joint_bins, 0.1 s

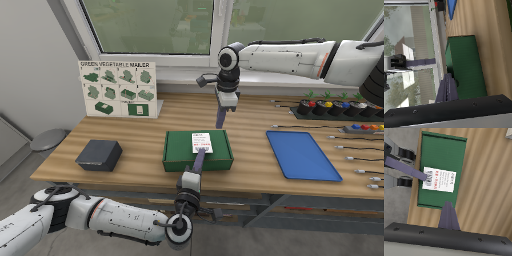R joints 103 17 -110 69 108 -80 -44, 559 -110 149, 0 0 -100, 100 3 0, 0. L joints 43 20 -101 113 -44 -84 5, 458 -37 100, 95 -26 -14, -15 0 -99, 0. Torso joints 330. Base. Head 0 45. Camera 151 0 541, 71 0 -71, 0 -100 0

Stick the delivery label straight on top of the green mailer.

126 124 129 126 127 129 130 0 128 128 128 128 128 128 128 0 128 128 128 128 128 128
